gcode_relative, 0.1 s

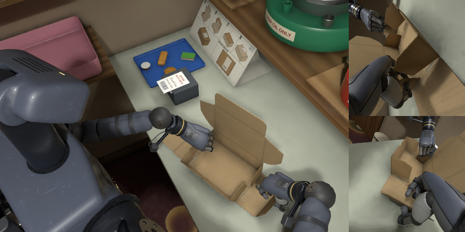R 489 -219 46, 0 10 -99, -5 99 10, 16, tips 16 18 107, 19 53 107, 6 44 74, -10 40 66, -21 39 59. L 506 69 30, 58 5 -81, -10 100 -1, 0, tips 16 -37 106, 19 -50 107, 7 -45 61, -10 -43 56, -22 -41 51. Base. Camera 42 -448 1064, 35 52 -78, 76 -65 -10

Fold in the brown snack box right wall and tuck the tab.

T1 G91 G1 X0.0 Y0.0 Z0.0 A0.0 B0.0 C0.0 S8.3
T1 M100 (thumb) 0.5 1.4 -0.3
T1 M100 (index) 0.2 -1.4 -0.4
